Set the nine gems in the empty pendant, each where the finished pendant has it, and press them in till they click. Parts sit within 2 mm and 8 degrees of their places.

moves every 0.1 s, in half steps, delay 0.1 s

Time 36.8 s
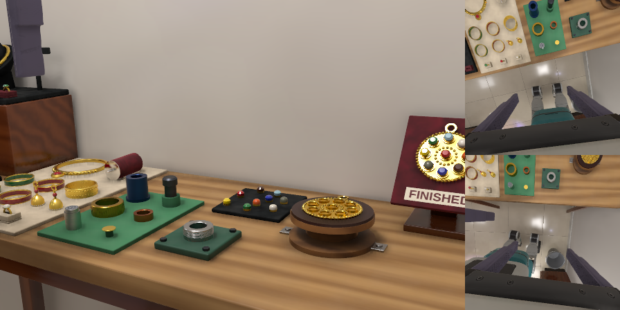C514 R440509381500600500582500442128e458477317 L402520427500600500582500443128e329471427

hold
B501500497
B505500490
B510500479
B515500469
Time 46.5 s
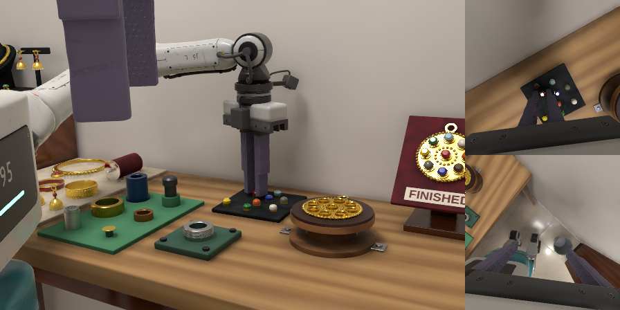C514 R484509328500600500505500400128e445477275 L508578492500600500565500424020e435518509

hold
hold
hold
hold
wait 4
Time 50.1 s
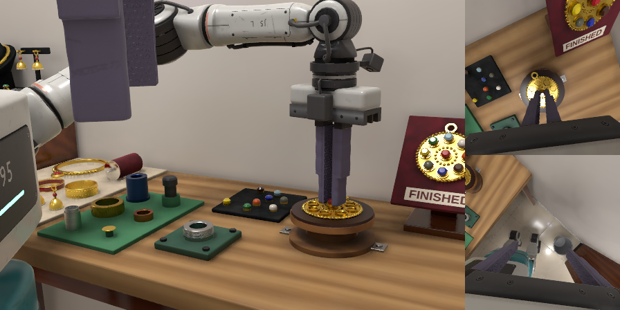C514 R484509328500600500505500400128e445477275 L536567443500600500571500430012e469502477

L500506500
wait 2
L500506500500500500510
L500506500500500500506
hold
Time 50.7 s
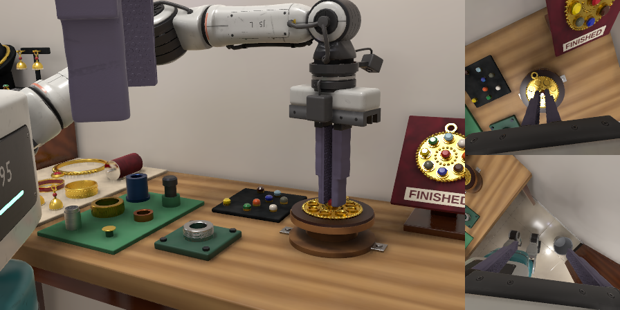C514 R484509328500600500505500400128e445477275 L536567443500600500571500430016e469502478

hold
hold
hold
L500494500
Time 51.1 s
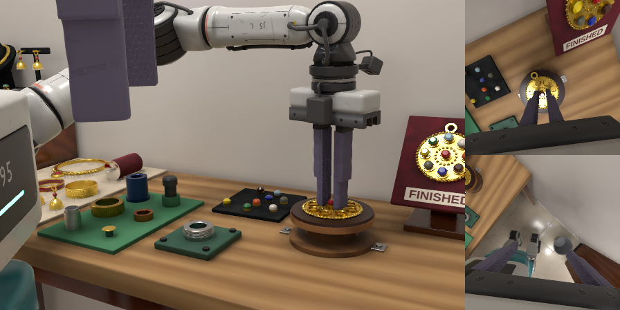C514 R484509328500600500505500400128e445477275 L536568443500600500571500430018e469502478

L500484500
L500480500
L502486499
L500494500
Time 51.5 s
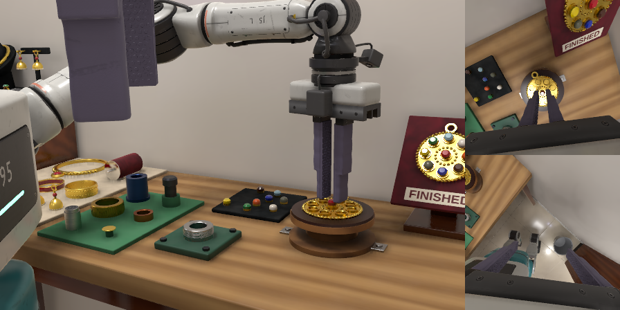C514 R484509328500600500505500400128e445477275 L536564442500600500571500430018e469501477

L500498500
hold
L500500500500500500482
hold
hold
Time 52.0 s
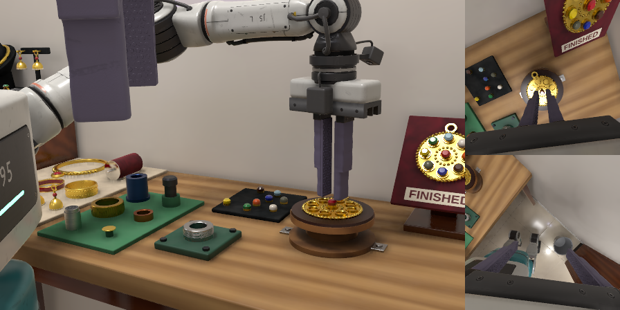C514 R484509328500600500505500400128e445477275 L536564442500600500571500430018e469501477

hold
hold
hold
L500502500
L500506500
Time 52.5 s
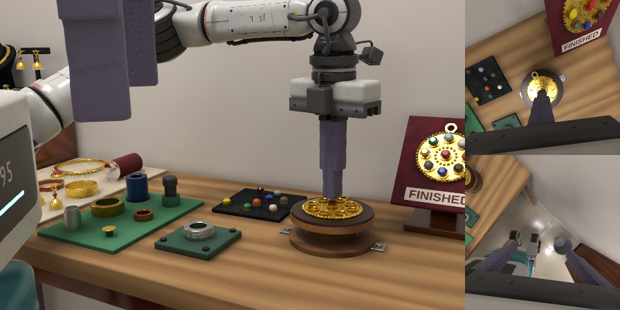C514 R484509328500600500505500400128e445477275 L536564442500600500571500430000e469501477

L500512500
L500510500
hold
hold
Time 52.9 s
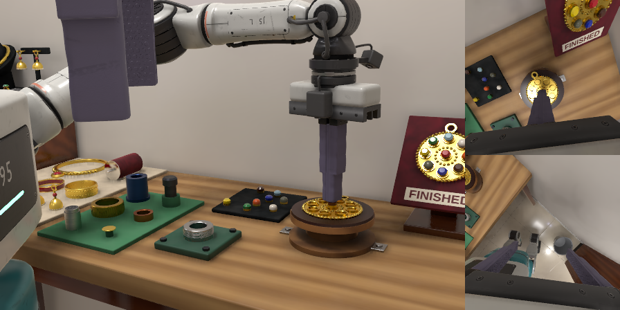C514 R484509328500600500505500400128e445477275 L536565442500600500571500430000e469502477

L500514500
L500522500
L500528500
L500534500
L500534500
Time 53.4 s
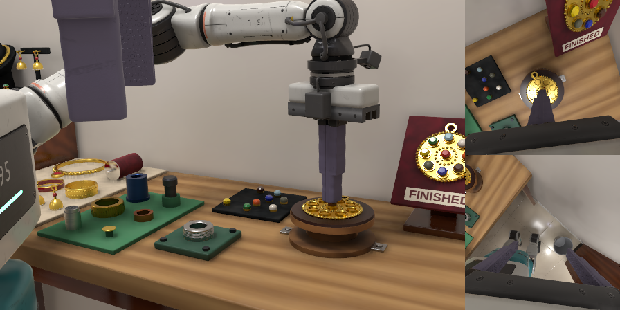C514 R484509328500600500505500400128e445477275 L536566443502600500571499430000e469502478

hold
hold
L500516500
L500498503501500504520
L496484511
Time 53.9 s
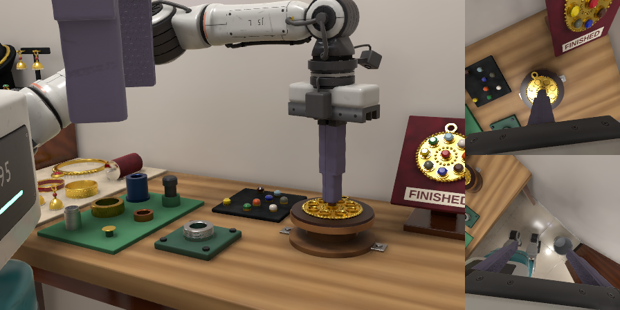C514 R484509328500600500505500400128e445477275 L536566443500600501571500430000e469502477

L492474528502500499500
L480480555503500495500
L472496577506500492500e451494553
L468508591506500492500
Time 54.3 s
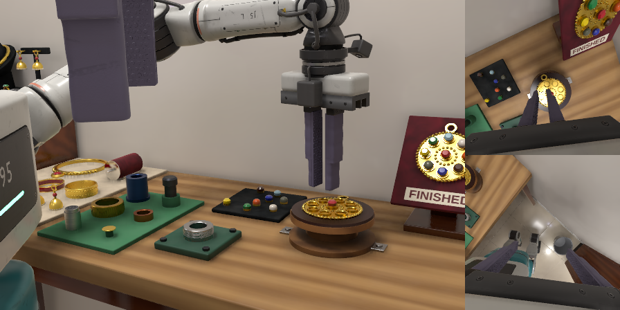C514 R484509328500600500505500400128e445477275 L532562454503600503571500430020e462501484

L468514591509500492500
L468522591509500492500
L468526591509500492500
L468528591509500492500e440526549
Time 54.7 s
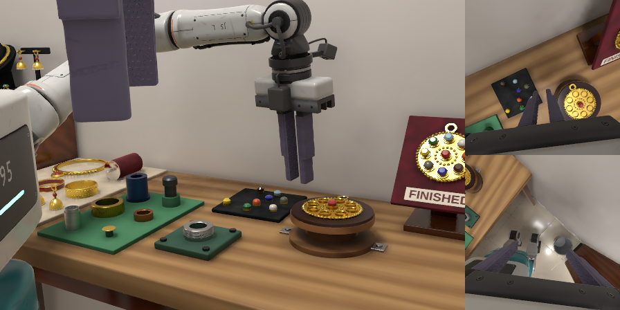C514 R484509328500600500505500400128e445477275 L525566473510599509571500430020e450506498

L470530587509500492500e444536546
L474528573508498494500e453546541
L479526556506498495500
L490518532
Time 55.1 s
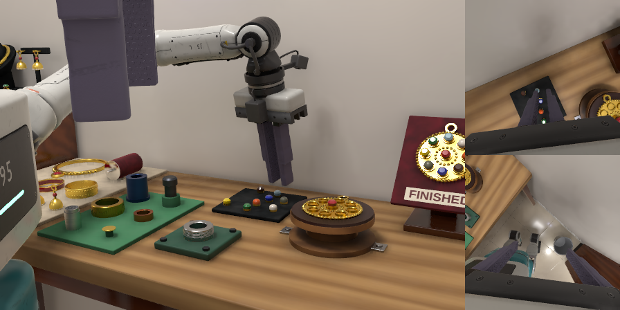C514 R484509328500600500505500400128e445477275 L519573489515598515571500430020e439514506

L496508511
hold
L500502500
hold
hold
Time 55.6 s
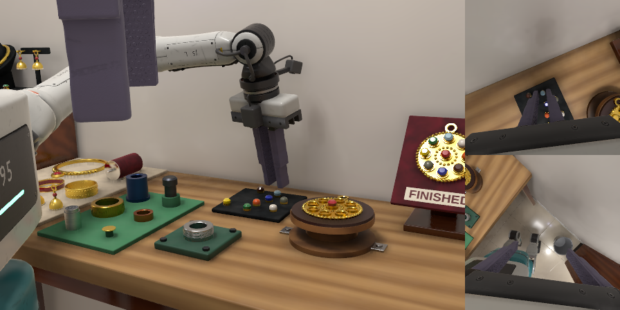C514 R484509328500600500505500400128e445477275 L518574491515598515571500430020e438515507

hold
L500508500
L499518498
L499522498
L500518500
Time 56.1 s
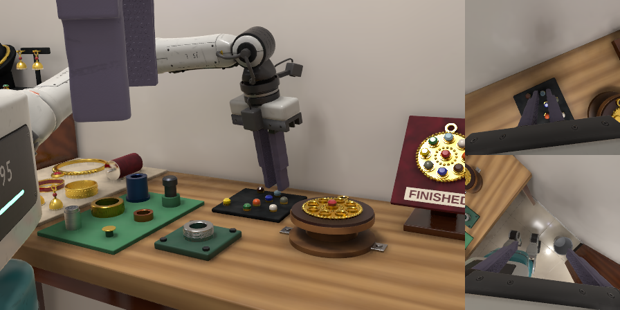C514 R484509328500600500505500400128e445477275 L518576491515598515571500430020e438516507

L500510500502502499500
hold
L500500500500500500500
L500500500498500501480
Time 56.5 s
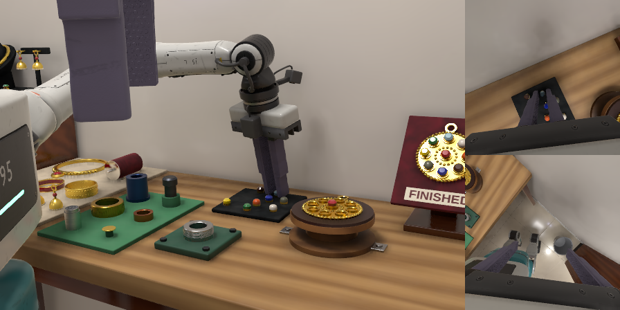C514 R484509328500600500505500400128e445477275 L518578491516597516571500429020e438517507

L500502500500500500500
hold
hold
hold
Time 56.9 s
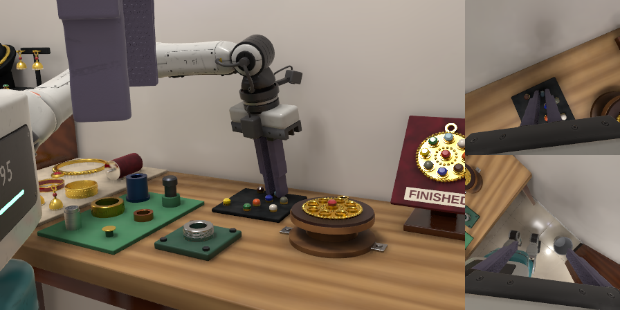C514 R484509328500600500505500400128e445477275 L518578491516598516571500430012e438517507

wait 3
L503482495
L507464486500498500500
L518450465500492500500
L528446443500488500500
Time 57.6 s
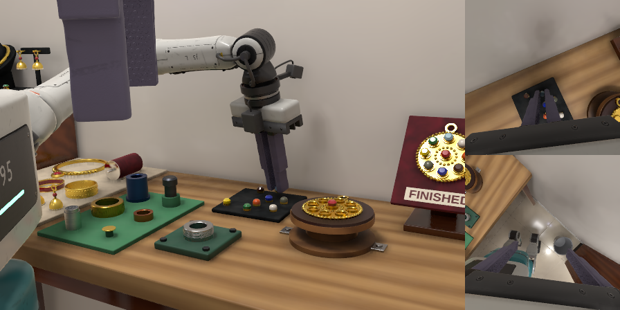C514 R484509328500600500505500400128e445477275 L519573489515598516572500431012e441513505

L537450428500486500500
L541460420500486500500e560452443
L543468416500486500500e560456438
L543474413500486500500e561466435
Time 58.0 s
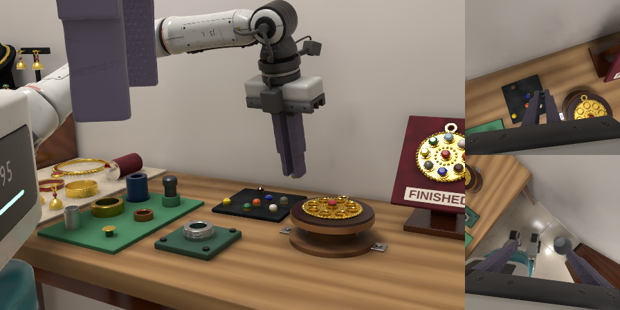C514 R484509328500600500505500400128e445477275 L528563473513598518579501439012e454503493

L544486412499486498500e561476432
L544498415499486498500e556484433
L537512431499490498500e545494445
L525522451499492498500
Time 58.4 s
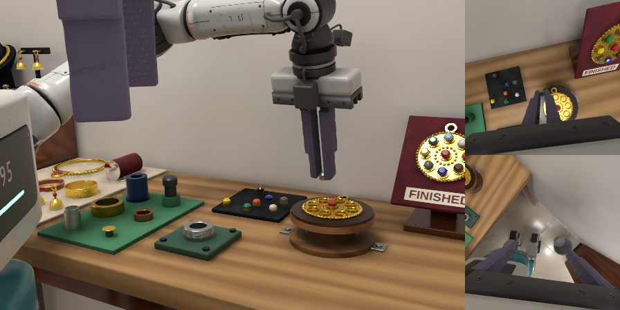C514 R484509328500600500505500400128e445477275 L537561454511598519585501447012e466500479

L514520476
L504510492500498500500
hold
L500500500
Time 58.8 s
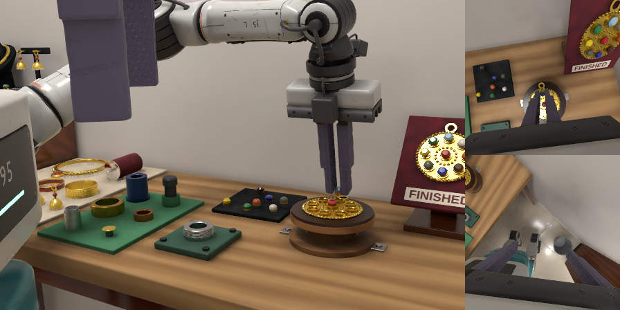C514 R484509328500600500505500400128e445477275 L539564449511598519587500450012e469500476

hold
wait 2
L500506500
L500512500
L500514500
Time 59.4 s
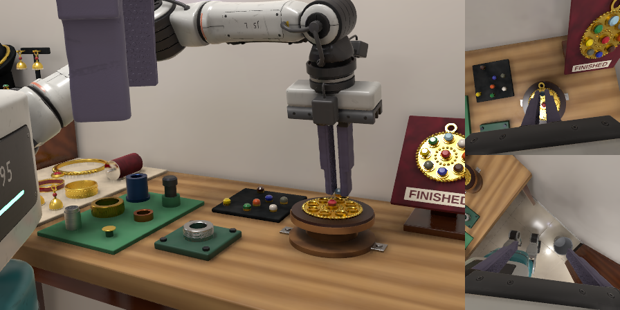C514 R484509328500600500505500400128e445477275 L540565449511598519587500450012e469501477

L500510500
L500508500
L500508500
hold
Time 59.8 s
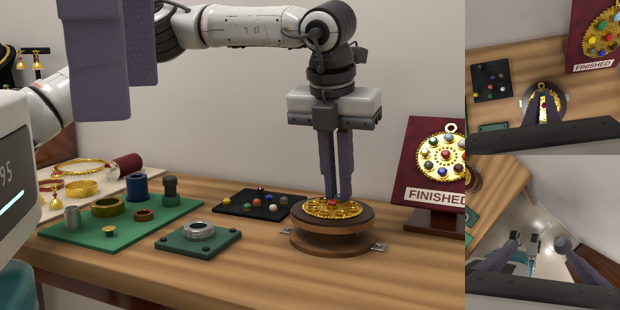C514 R484509328500600500505500400128e445477275 L540567449511597520587500450012e469501477

hold
L500506500498500501510
L500506500498500501506
hold
hold
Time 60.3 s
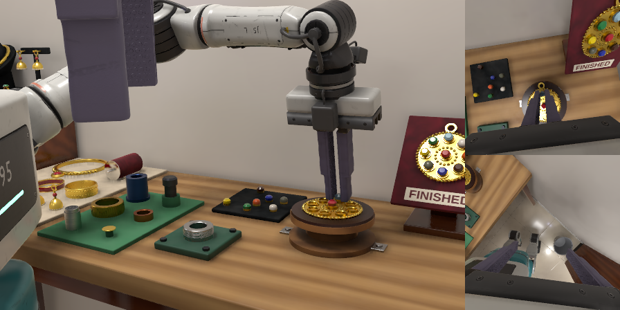C514 R484509328500600500505500400128e445477275 L540567449511598519587500450012e469501477

hold
hold
L500500503498500501500
L498492501494500502500
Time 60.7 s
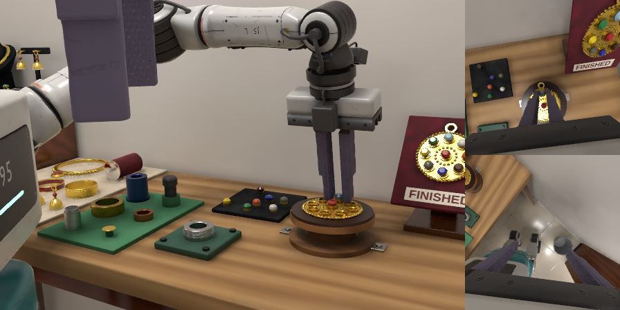C514 R484509328500600500505500400128e445477275 L540567449511598519587500450018e469502477

L500486500489500506500
L500486500484500508500
L502492499480500511500
L500496500479500512500
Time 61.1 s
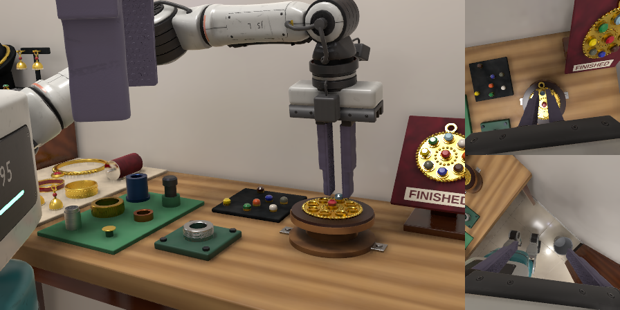C514 R484509328500600500505500400128e445477275 L539565449506599509587500450018e469503478

L500500500485500510500
hold
L500500500498500501500
hold
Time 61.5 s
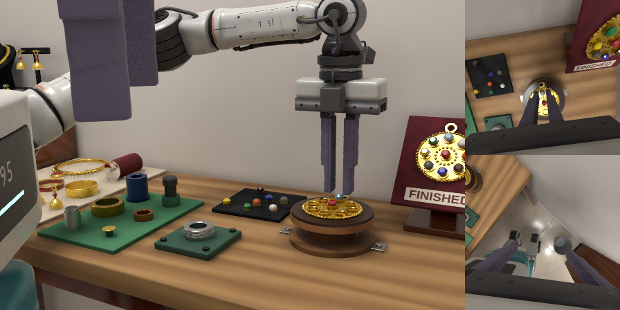C514 R484509328500600500505500400128e445477275 L539564449500600500587500450018e471505478

L500500500500500500482
hold
hold
hold
hold
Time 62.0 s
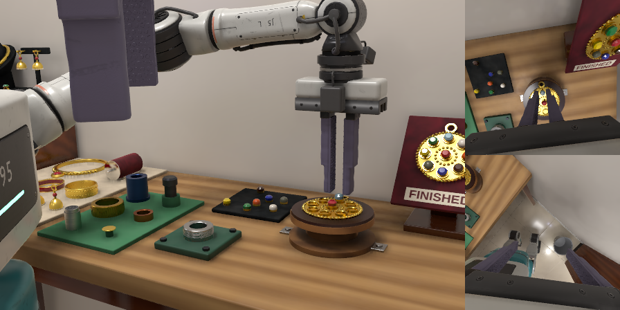C514 R484509328500600500505500400128e445477275 L539564449500600500587500450000e471505478

hold
L500504500
L500508500
L500510500
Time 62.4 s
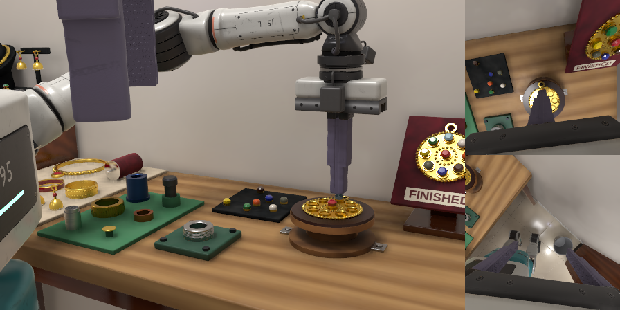C514 R484509328500600500505500400128e445477275 L539565449500600500587500450000e471505478

hold
hold
L500514500
L500522500
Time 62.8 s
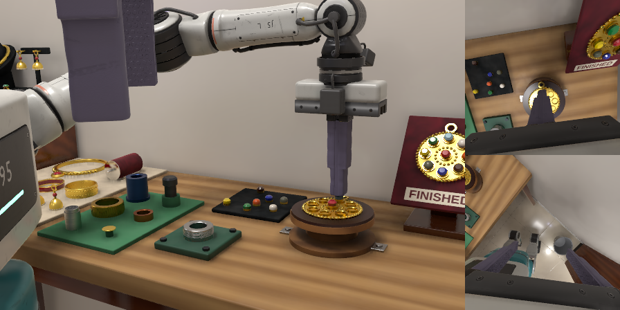C514 R484509328500600500505500400128e445477275 L539565449501600500587500450000e470506479

L500530500
L500532500
L500534500
hold
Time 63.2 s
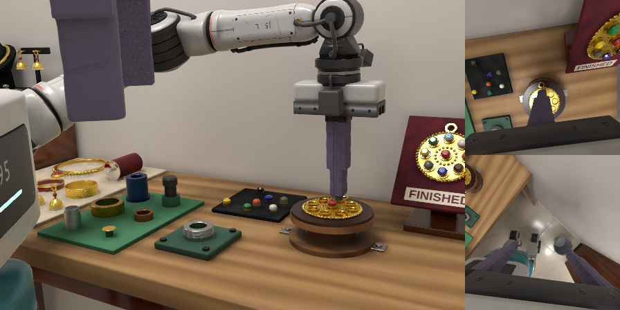C514 R484509328500600500505500400128e445477275 L539566449502600500587499450000e470506479

hold
L500516500
L498498501498500504520
L492488506498498501500
L480480516500496500500
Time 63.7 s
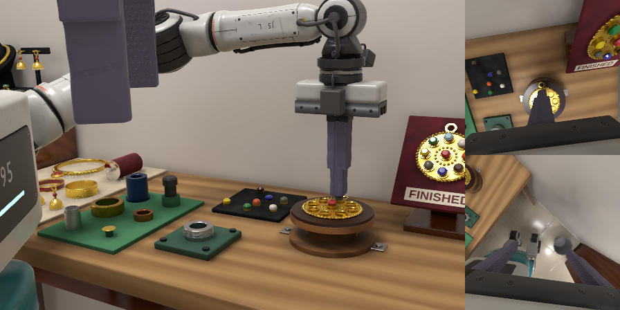C514 R485509328500600500505500400128e445477275 L539565450500600500587500451000e470506479

L463488533500486500500
L450502546500476500500e452494552
L443514554500470500500e443500557
L441520554500470500500e443510557
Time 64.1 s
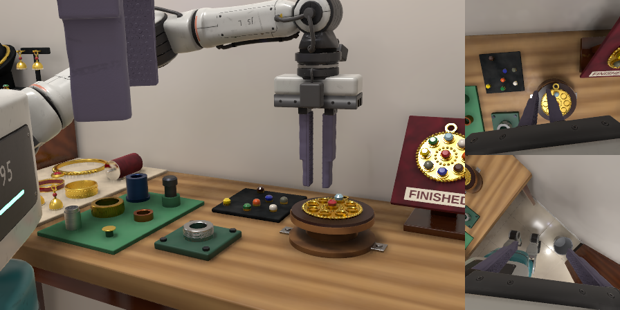C514 R484509328500600500505500400128e445477275 L529564459501600500594500465020e460505489

L441528551498470501500e443518554
L444532548498470501500
L455534540501474502500
L469530528501480502500
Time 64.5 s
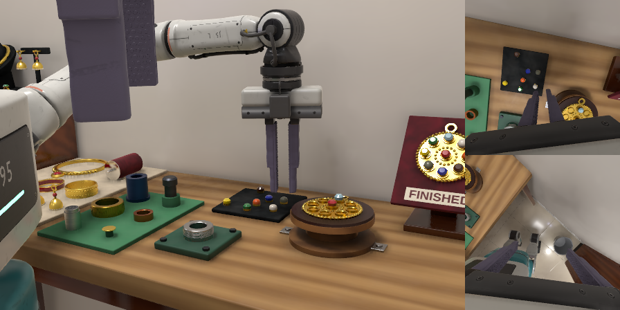C514 R484509328500600500505500400128e445477275 L517571469501600500599499486020e449509500

L484520515498488501500
L495510507
L498504501
L500502500501500502500
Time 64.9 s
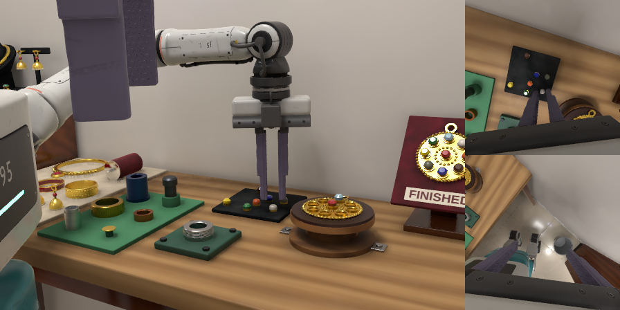C514 R484509328500600500505500400128e445477275 L515574471500600499600500491020e446511502

hold
hold
hold
L499510498
L499520498
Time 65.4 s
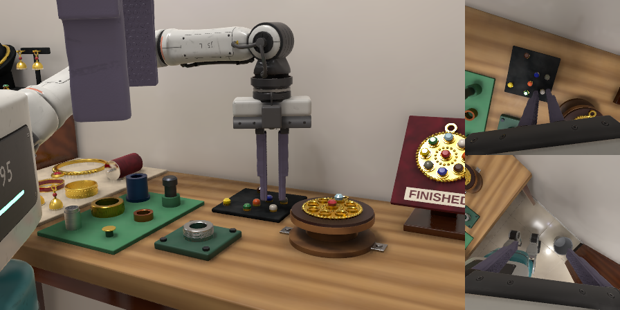C514 R484509328500600500505500400128e445477275 L515574471500600500600500491020e447511502

L500522500
L500518500
L500510500
hold
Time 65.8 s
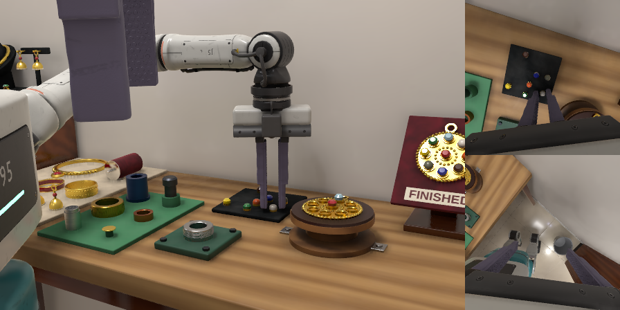C514 R484509328500600500505500400128e445477275 L515578471500600500600500491020e447513502

hold
L500500500500500500480
L500502500
hold
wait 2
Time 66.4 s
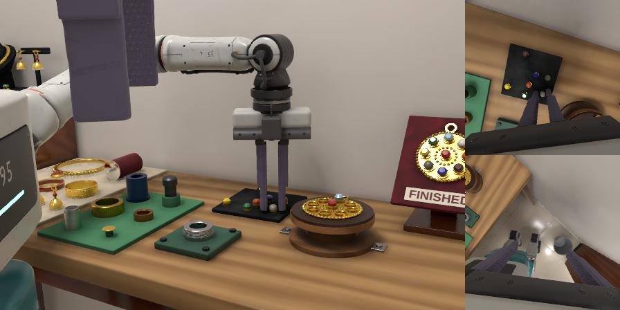C514 R484509328500600500505500400128e445477275 L515579471500600500600500491020e447513502

hold
hold
hold
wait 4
L505480496500498500500
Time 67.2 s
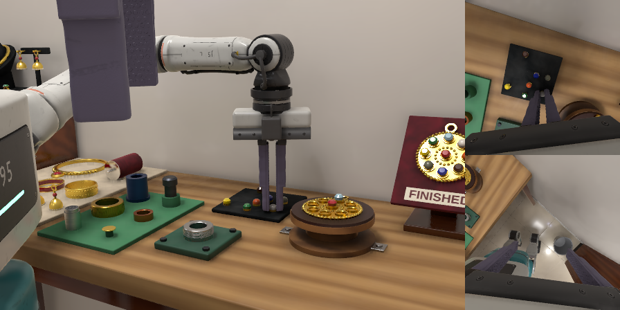C514 R484509328500600500505500400128e445477275 L515579471500600500600500491012e447513502

L512460490500494500500
L530444470502484499500
L549440452500476500500e548456451
L564444440500472500500e562454434
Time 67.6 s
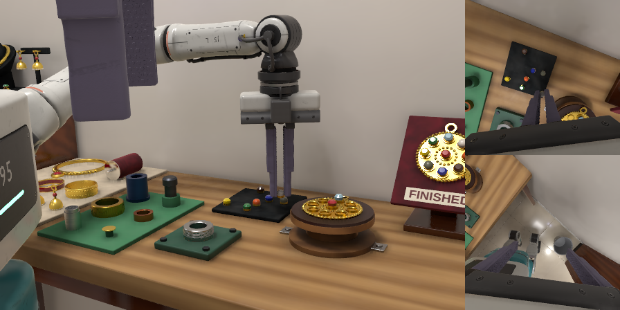C514 R484509328500600500505500400128e445477275 L521568465500600500600500502012e453506496

L572456433502470499500
L575472428500470497500
L574486429499470498500
L561506442499474498500
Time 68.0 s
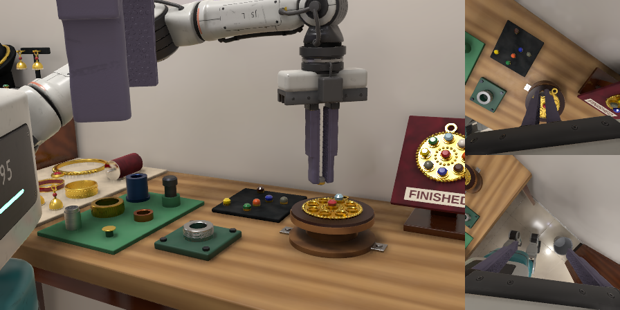C514 R484509328500600500505500400128e445477275 L537561450499600500597501525012e468501478

L547522459500480497500
L525520480500490497500
L508510494499496498500
L500504500
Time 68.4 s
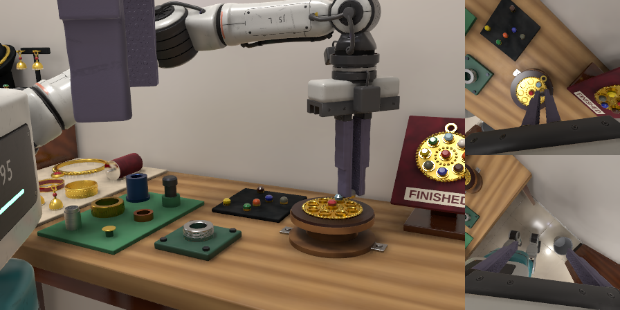C514 R484509328500600500505500400128e445477275 L543564445500600500594500534012e474503472

hold
hold
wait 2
L500506500
L500512500
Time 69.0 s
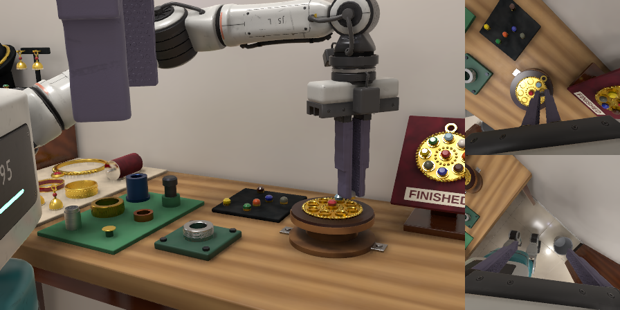C514 R484509328500600500505500400128e445477275 L543565445500600500594500534012e473503472

L500514503
L500510503
L500508500
L500506500
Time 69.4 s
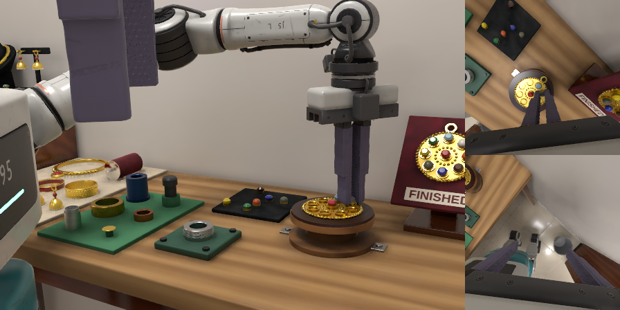C514 R484509328500600500505500400128e445477275 L543567445500600500594500534012e474504473

L500506500
hold
L500506500501500502500
hold
hold
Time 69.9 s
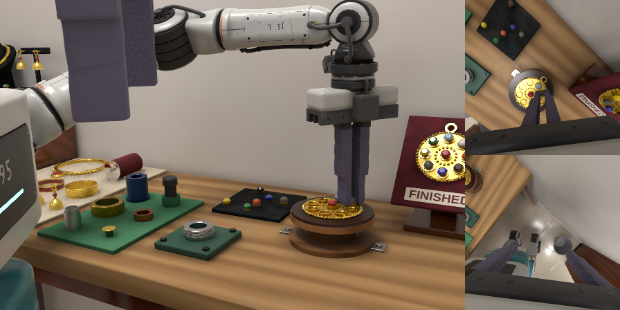C514 R484509328500600500505500400128e445477275 L543567445500600500594500535012e474504473

L500506500500500500510
L500506500500500500506
hold
hold
L500500500
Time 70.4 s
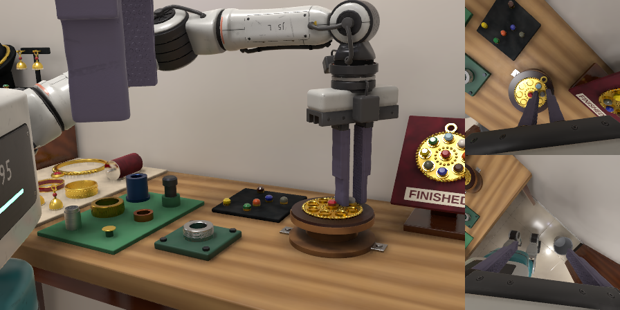C514 R484509328500600500505500400128e445477275 L543568445500600500594500535022e474504473

L501492502
L501482502
L500482500
L500488500
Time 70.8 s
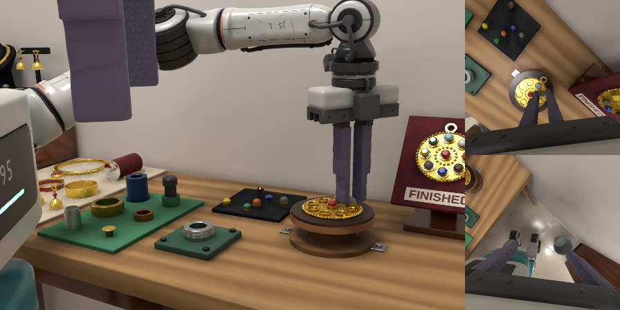C514 R484509328500600500505500400128e445477275 L543565445500600500594500535018e474504472

hold
hold
L500500500500500500482
hold
hold
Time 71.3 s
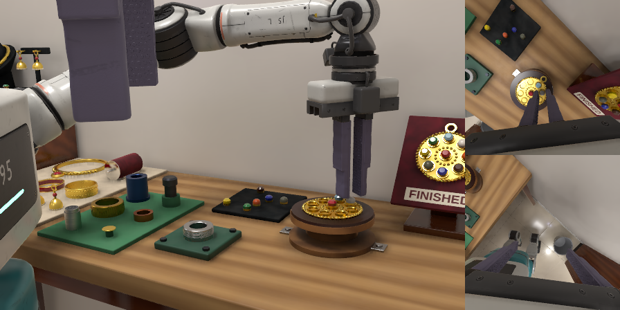C514 R484509328500600500505500400128e445477275 L543564445500600500594500535018e474503472

hold
hold
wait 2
L500506500
L500510500
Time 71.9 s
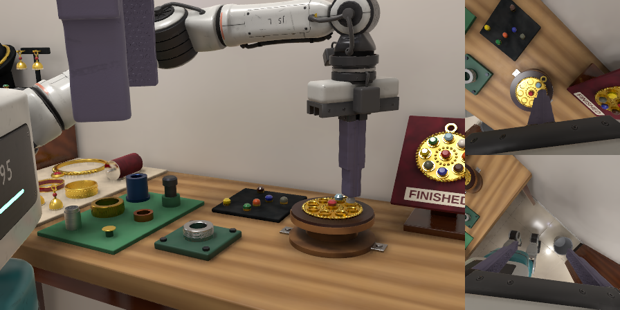C514 R484509328500600500505500400128e445477275 L543564445500600500594500535000e474504472

L500508500
hold
hold
L500514500
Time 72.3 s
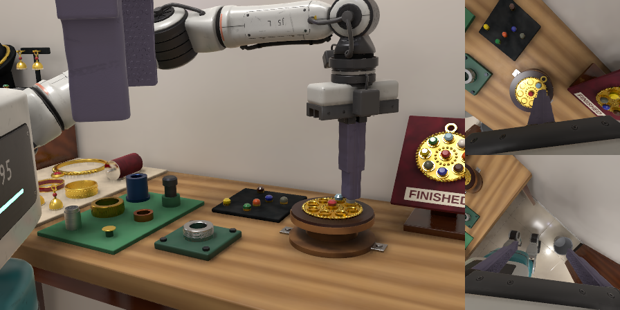C514 R484509328500600500505500400128e445477275 L543565445500600500594499535000e474504473

L500522500
L500530500
L500534500
L500534500
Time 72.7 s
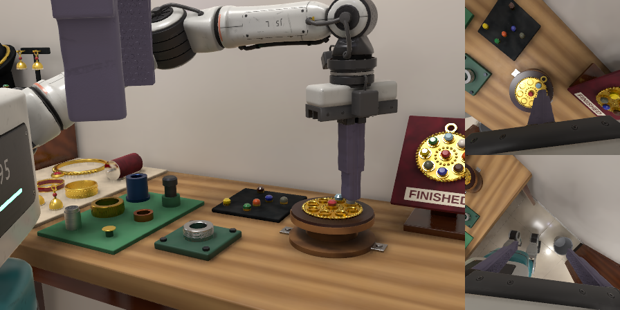C514 R484509328500600500505500400128e445477275 L543566445502600500594498535000e473504473

hold
hold
L500516500e501498494
L497498503500500503520
L490488510500502503500
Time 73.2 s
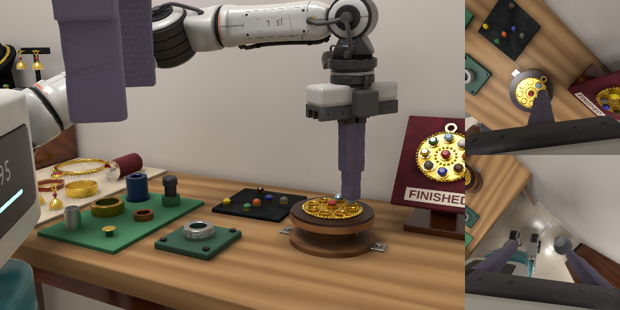C514 R485509328500600500505500400128e445477275 L543566445501600500594499535000e473503472

L476480522498506501500
L459486539500514500500
L445498556500522500500
L437506565500528500500
